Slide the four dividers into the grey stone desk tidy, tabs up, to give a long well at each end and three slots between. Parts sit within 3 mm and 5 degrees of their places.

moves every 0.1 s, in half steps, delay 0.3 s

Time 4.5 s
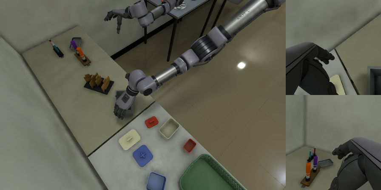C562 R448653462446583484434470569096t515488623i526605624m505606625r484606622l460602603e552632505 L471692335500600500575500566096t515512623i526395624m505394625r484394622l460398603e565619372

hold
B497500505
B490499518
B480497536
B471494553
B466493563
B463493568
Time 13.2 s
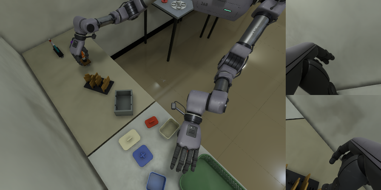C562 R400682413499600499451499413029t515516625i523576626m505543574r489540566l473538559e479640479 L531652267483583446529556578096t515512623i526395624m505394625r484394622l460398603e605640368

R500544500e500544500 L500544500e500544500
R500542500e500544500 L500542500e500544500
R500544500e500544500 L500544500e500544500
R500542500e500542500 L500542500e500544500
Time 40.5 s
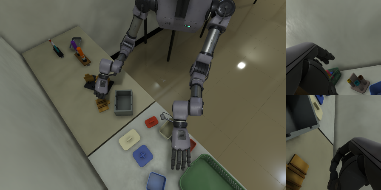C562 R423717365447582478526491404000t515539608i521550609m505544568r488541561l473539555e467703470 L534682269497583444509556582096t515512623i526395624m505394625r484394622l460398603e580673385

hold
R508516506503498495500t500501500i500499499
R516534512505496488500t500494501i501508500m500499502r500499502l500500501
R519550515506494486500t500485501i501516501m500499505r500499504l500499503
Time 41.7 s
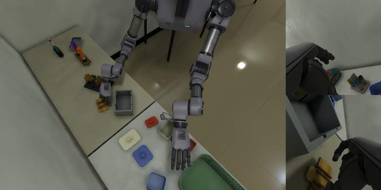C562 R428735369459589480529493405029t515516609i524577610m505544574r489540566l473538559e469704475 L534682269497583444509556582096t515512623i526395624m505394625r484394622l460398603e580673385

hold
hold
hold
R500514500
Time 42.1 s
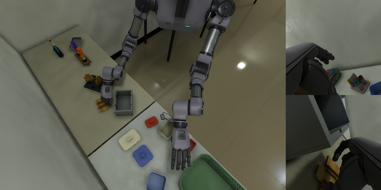C562 R428742369459589480529492405030t515516608i524577610m505544574r489540566l473538559e471705475 L534682269497583444509556582096t515512623i526395624m505394625r484394622l460398603e580673385

R500528500502500499500
R502528499
R502518499
R502514499
R500512500
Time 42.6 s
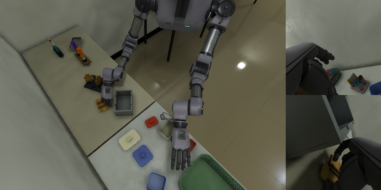C562 R428745369459589481529493405030t515516608i524577610m505544574r489540566l473538559e472706474 L534682269497583444509556582096t515512623i526395624m505394625r484394622l460398603e580673385

R500510500
R500508500
R500506500
hold
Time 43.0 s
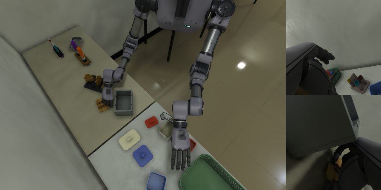C562 R429748369459589481529493405030t515516608i524577610m505544574r489540566l473538559e473706474 L534682269497583444509556582096t515512623i526395624m505394625r484394622l460398603e580673385

Rt500501500i500498500
Rt500504500i499495500
hold
Rt501505500i500495500
Rt500504500i499495500
hold
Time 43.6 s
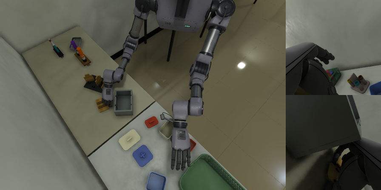C562 R429749369459589481529493405028t515517608i523575609m505544574r489540566l473538559e473706474 L534682269497583444509556582096t515512623i526395624m505394625r484394622l460398603e580673385

Rt500503500i500496500
Ri499496500
Rt500498500i500500501
Rt501500500i500498500m500500499r500500499l500500499
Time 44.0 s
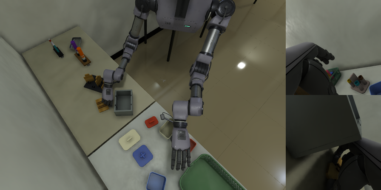C562 R429749369459589481529493405019t515522608i523569609m505544574r489540566l473538559e473706474 L534682269497583444509556582096t515512623i526395624m505394625r484394622l460398603e580673385

Rt501503499i500498499m500500497r500500497l500500497
Rt501504499i500496499
Rt501504499m500500497r500500497l500500498
Ri500496499m500500497r500500497l500500498
Rm500500497l500500498
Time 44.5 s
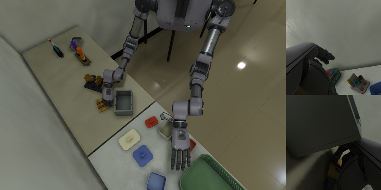C562 R429749369459589481529493405018t515523608i523567609m505544572r489540564l473538557e473706474 L534682269497583444509556582096t515512623i526395624m505394625r484394622l460398603e580673385

Rt500503499m500500497r500500497l500500498
R498498501501500496500
R497492499503500491500m500500497r500501498l500501498
R497486497506500486500
R496482495509500481500t500501500i500497500m500500499r500502500
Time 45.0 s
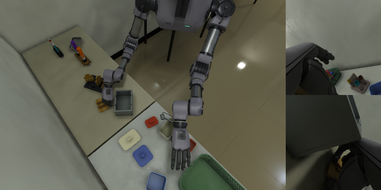C562 R429749369459589481529493405017t515524608i523567609m505544568r489540559l473538554e473706474 L534682269497583444509556582096t515512623i526395624m505394625r484394622l460398603e580673385

R493478492511504474500i500497499m500500501r500501501l500500501
R493476490514508471500m500500502
R494474487513514469500r500499501l500500502
R493478485513516469500
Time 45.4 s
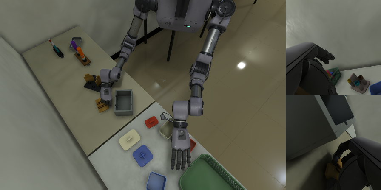C562 R428747369470594486528495404017t515524608i523567610m505544565r488542558l473539553e469704472 L534682269497583444509556582096t515512623i526395624m505394625r484394622l460398603e580673385

R493480485511518469500
R491480484510520470500
R491482484508524470500
R489482485506524471500
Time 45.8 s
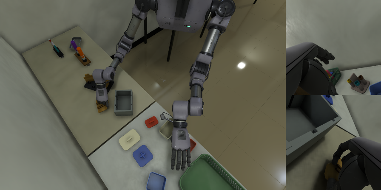C562 R428742367491600497518499402017t515524609i523567609m505544567r488541560l473539555e462700465 L534682269497583444509556582096t515512623i526395624m505394625r484394622l460398603e580673385

R489484485504524474500
R487486485504524474500
R486488488502524474500
R484488488501524475500
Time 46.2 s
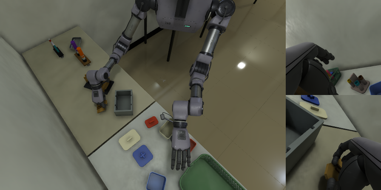C562 R427738364512599502501502400017t515524609i523567609m505544567r488541560l473539555e457696458 L534682269497583444509556582096t515512623i526395624m505394625r484394622l460398603e580673385

R482488491498526473500
R482488491498526473500
R481490493498526473500
R481490493496524472500
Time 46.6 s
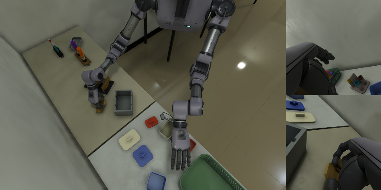C562 R424736361531595500484505401017t515524609i523567609m505544567r488541560l473539555e454693455 L534682269497583444509556582096t515512623i526395624m505394625r484394622l460398603e580673385

R480492496494524473500
R479492498494524473500
R480494502492524473500
R478494503491522471500
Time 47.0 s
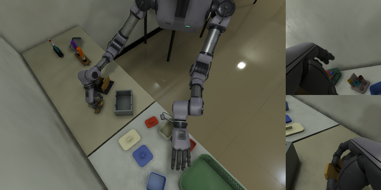C562 R421733359548587491468508406017t515524609i523567609m505544567r488541560l473539555e449690455 L534682269497583444509556582096t515512623i526395624m505394625r484394622l460398603e580673385

R479498507489520472500
R479496507487518471500
R478498509486514469500
R476498510486510469500
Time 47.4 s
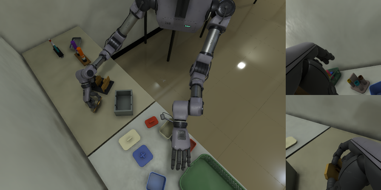C562 R417731359562575477454511412017t515524609i523567609m505544567r488541560l473539555e445688458 L534682269497583444509556582096t515512623i526395624m505394625r484394622l460398603e580673385

R478498509488506474500
R481500508489504478500
R487500506491502484500
R491500505494500487500
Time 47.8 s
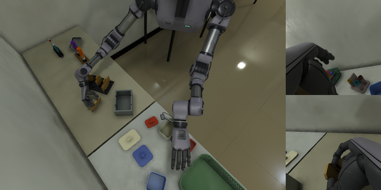C562 R413730360574557464449513415017t515524609i523567609m505544567r488541560l473539555e441684460 L534682269497583444509556582096t515512623i526395624m505394625r484394622l460398603e580673385

hold
hold
hold
R500500500499500498500
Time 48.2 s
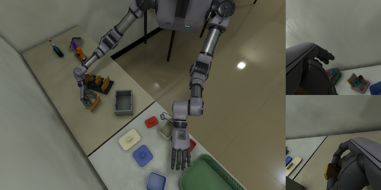C562 R411730361580546460449514415017t515524609i523567609m505544567r488541560l473539555e439681457 L534682269497583444509556582096t515512623i526395624m505394625r484394622l460398603e580673385

R496500501499500496500
R494500502498500494500
R492500502496500493500
R493502504496500493500
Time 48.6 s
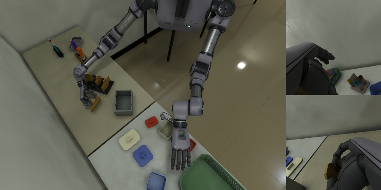C562 R411730361580545460450514415017t515524609i523567609m505544567r488541560l473539555e439681456 L534682269497583444509556582096t515512623i526395624m505394625r484394622l460398603e580673385

R495500504496500493500
R496500501498500494500
R498500501499500496500
hold
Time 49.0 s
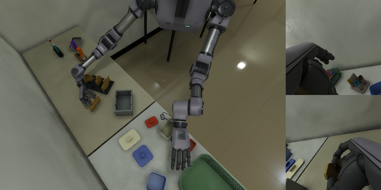C562 R409730362582540459450514414017t515524609i523567609m505544567r488541560l473539555e438679453 L534682269497583444509556582096t515512623i526395624m505394625r484394622l460398603e580673385

hold
hold
R498500501499500498500
hold
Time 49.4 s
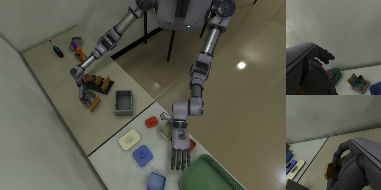C562 R409730362583537459451515414017t515524609i523567609m505544567r488541560l473539555e438677451 L534682269497583444509556582096t515512623i526395624m505394625r484394622l460398603e580673385

R498500501499500496500
R498500501i500498499r500500501
R498500501497500499500t500501500i500499500r500500501
Rt500499500i500501500r500500499
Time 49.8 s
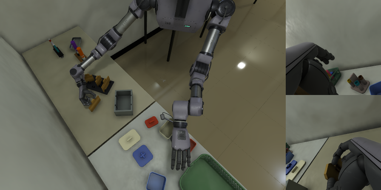C562 R409730362583537458451515414017t515524609i523567609m505544567r488541560l473539555e438676450 L534682269497583444509556582096t515512623i526395624m505394625r484394622l460398603e580673385

Rr500500499
Rt500498500i500502500
Rt500497500i500504500m500500503r500499503l500499502
Rt500498500m500500505r500499505l500499503
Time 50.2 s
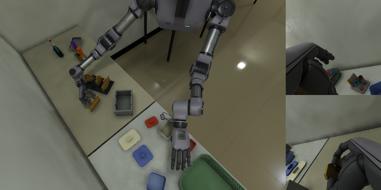C562 R409730362584535458451514414017t515523609i523567609m505544567r488541560l473539555e437675448 L534682269497583444509556582096t515512623i526395624m505394625r484394622l460398603e580673385

Rm500500505r500500505l500499504
Rr500500503
Rm500500502r500500502
Rt500499500i500502500
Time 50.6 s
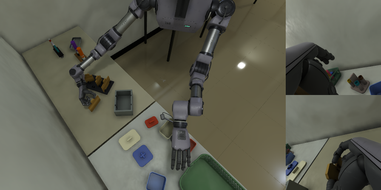C562 R409730362584535458451514414022t515521609i523571609m505544571r489540563l473538557e437675448 L534682269497583444509556582096t515512623i526395624m505394625r484394622l460398603e580673385

Rt501496500i501505500
hold
hold
hold
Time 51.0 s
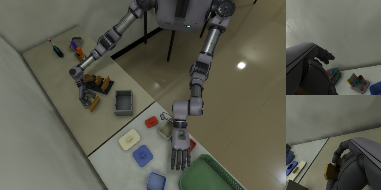C562 R409730362584535458451514414023t515520609i523572609m505544574r489540566l473537559e437675448 L534682269497583444509556582096t515512623i526395624m505394625r484394622l460398603e580673385

Rt500499500
hold
R500494500
R500490500
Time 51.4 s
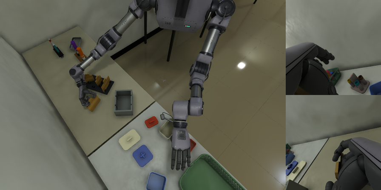C562 R409730362584535458451514414028t516517609i524576609m505544574r489540566l473537559e437675448 L534682269497583444509556582096t515512623i526395624m505394625r484394622l460398603e580673385

R498488501
R500482500
R500470500
R500460500
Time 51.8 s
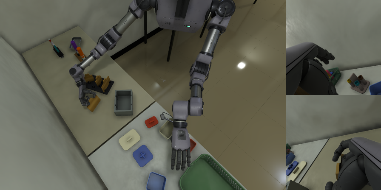C562 R409729362584535458451514414029t516516609i524576609m505544574r489540566l473537559e437676450 L534682269497583444509556582096t515512623i526395624m505394625r484394622l460398603e580673385

R500452500
R500450500
R500456500
R500468500
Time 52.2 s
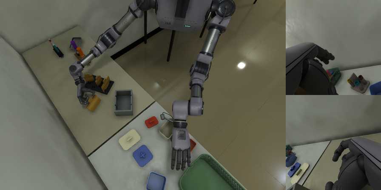C562 R408722362584535458451514414029t516516609i524576609m505544574r489540566l473537559e436678456 L534682269497583444509556582096t515512623i526395624m505394625r484394622l460398603e580673385

R502484499
R500494500
R500500500
hold
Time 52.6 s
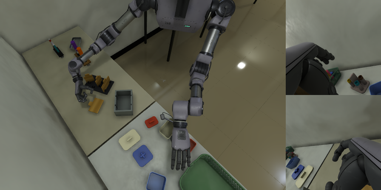C562 R409714362584535458451514414029t516516609i524576609m505544574r489540566l473537559e434677462 L534682269497583444509556582096t515512623i526395624m505394625r484394622l460398603e580673385

hold
R496506501504498505500
R494510502506496513500
R490514501508494520500
R488520502510494524500
R484522503513494527500
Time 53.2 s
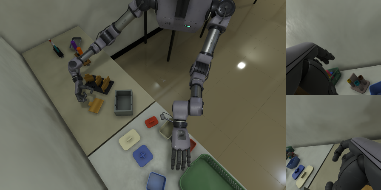C562 R408714362583537459451515414029t516516609i524576609m505544574r489540566l473537559e434677462 L534682269497583444509556582096t515512623i526395624m505394625r484394622l460398603e580673385

R485524505513492529500
R487522504511492530500
R489524504511494530500
R489524504511494530500
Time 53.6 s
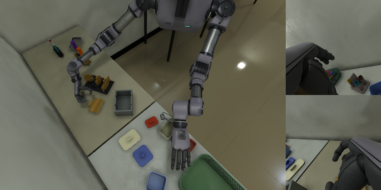C562 R405719363578553465452513413029t516516609i524576609m505544574r489540566l473537559e435677460 L534682269497583444509556582096t515512623i526395624m505394625r484394622l460398603e580673385

R489524504511494530500
R486524502511494530500
R489528504511494530500
R489532504511494528500
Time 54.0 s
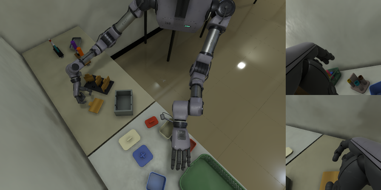C562 R402724364566571474455510412029t516516609i524576609m505544574r489540566l473537559e436678458 L534682269497583444509556582096t515512623i526395624m505394625r484394622l460398603e580673385

R490538503510494526500
R492544502508496520500
R494548502505498515500
R498546501
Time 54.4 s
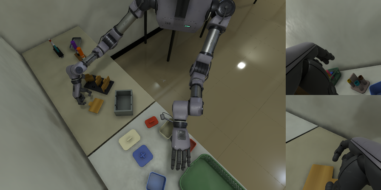C562 R399730365550585483457508410029t516516609i524576609m505544574r489540566l473537559e439680456 L534682269497583444509556582096t515512623i526395624m505394625r484394622l460398603e580673385

R498538501
R500522500
hold
hold
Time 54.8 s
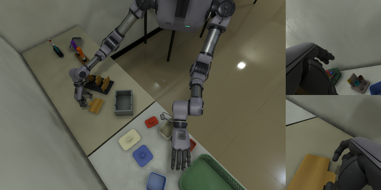C562 R397740366541590488458507410029t516516609i524576609m505544574r489540566l473537559e442682452 L534682269497583444509556582096t515512623i526395624m505394625r484394622l460398603e580673385

R500512500
R500522500
R500524500500498500500
R500520500
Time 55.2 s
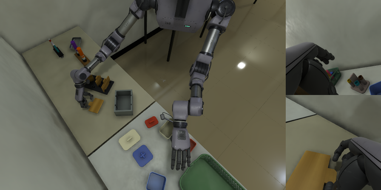C562 R397743366541590487458507410029t516516609i524576609m505544574r489540566l473537559e443683451 L534682269497583444509556582096t515512623i526395624m505394625r484394622l460398603e580673385

R500516500
R500512500
R500512500
R500510500
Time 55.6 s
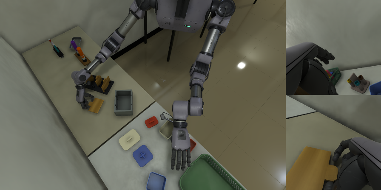C562 R397747366541590488458507409029t516516609i524576609m505544574r489540566l473537559e443682448 L534682269497583444509556582096t515512623i526395624m505394625r484394622l460398603e580673385

hold
hold
Rt500504500i500499501
Rt500507500i500495501
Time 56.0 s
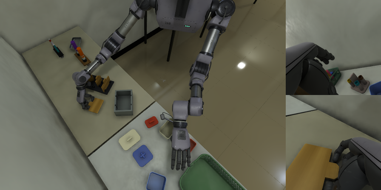C562 R397750366541590488458507409029t516516609i524576609m505544574r489540566l473537559e444681446 L534682269497583444509556582096t515512623i526395624m505394625r484394622l460398603e580673385

Ri500495500
Ri500495500
Rt500502500i500495500
Ri500495500
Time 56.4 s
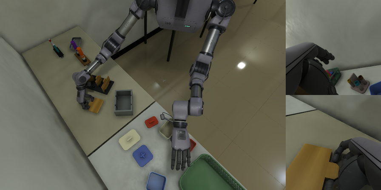C562 R397750366541590488458506409023t516521609i523573610m505544574r489540566l473537559e444681446 L534682269497583444509556582096t515512623i526395624m505394625r484394622l460398603e580673385

Rt500498500i500499500
Rt500500499i500498499m500500499r500500499l500500499
Rt500503498i500497498m500500497r500500497l500500497
hold
Rt500504499i500497499m500500497r500500497l500500498
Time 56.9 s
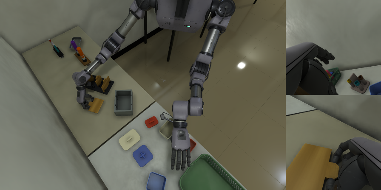C562 R397750366541590488458507409020t516522609i523569610m505544574r489540566l473537559e444681446 L534682269497583444509556582096t515512623i526395624m505394625r484394622l460398603e580673385

Rt500502500m500500497r500500497l500501498
Rm500500497
R500500500501500502500r500501498
R500494500502500506500
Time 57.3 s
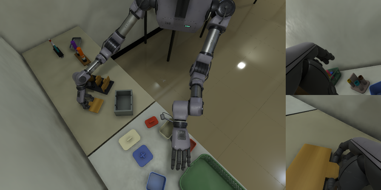C562 R397750366541590488458507409018t515523608i523568609m505544571r489540563l473537556e444681446 L534682269497583444509556582096t515512623i526395624m505394625r484394622l460398603e580673385

R500488500503500510500
R500482500504500513500
R502478499505500515500
R504476499506500519500
